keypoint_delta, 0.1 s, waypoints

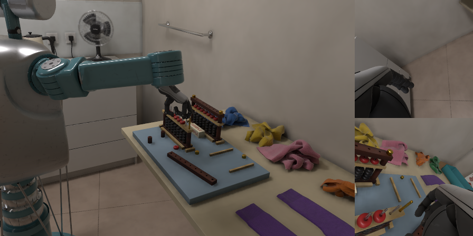R 18 430 971, 0 100 0, 88 0 -47, 21, tips 17 22 106, 17 72 108, 7 43 74. L -641 561 1308, -8 99 -11, -60 -14 -79, 96, tips 15 12 123, 21 -106 124, 4 -106 125. Base. Camera 1385, 2 40 92, 100 -4 0

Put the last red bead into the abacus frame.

R500510500503500505497500495t500500500i500500500m500500499 L500500500 B500500500
